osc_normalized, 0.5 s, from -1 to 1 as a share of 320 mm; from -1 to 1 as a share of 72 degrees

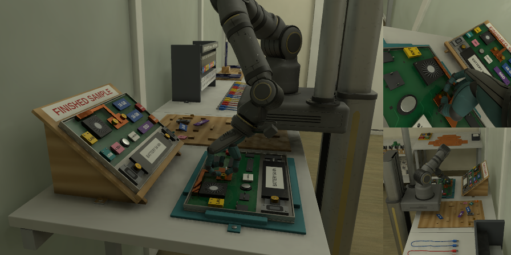R 184 407 787, -4 2 -100, 97 26 -3, 4, tips 13 26 91, 19 48 92, 6 38 58. Base. Camera 91 1098 1124, 22 -93 -30, -97 -23 -1

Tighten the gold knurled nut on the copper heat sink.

[0.000, 0.000, 0.000, 0.000, 0.000, 0.000, 0.77, -0.001, -0.035, 0.011, -0.009, 0.039, 0.012, 0.000, 0.000, 0.000, 0.000, 0.000, 0.000]
